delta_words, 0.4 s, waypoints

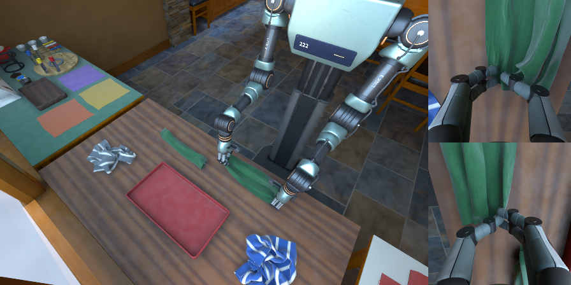R 58 904 591, 5 98 -21, -61 -14 -78, 0, tips 0 -2 142, 12 3 144, -12 5 145. L 283 929 388, -13 99 6, 62 4 79, 4, tips 0 10 143, 12 -11 145, -12 -10 143. Base. Camera 1724, 0 78 62, 100 0 0

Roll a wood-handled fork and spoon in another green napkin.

R right 0t500503499i500499500m500495498 L right 2 down 1 away 3 tipaway 0 open 12t500507503i500495502m500494504 B500500500
